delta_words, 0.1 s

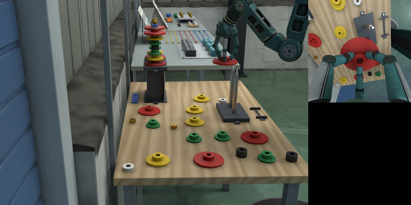R 309 366 1568, -1 100 -1, 71 0 -71, 33, tips 0 -24 152, 22 13 152, -22 13 152. Base. Camera 650, 0 35 94, 100 1 0

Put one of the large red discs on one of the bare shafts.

R left 3 down 1 away 1 tipaway 0 close 15t500513495i485492493m515491493 B459500500
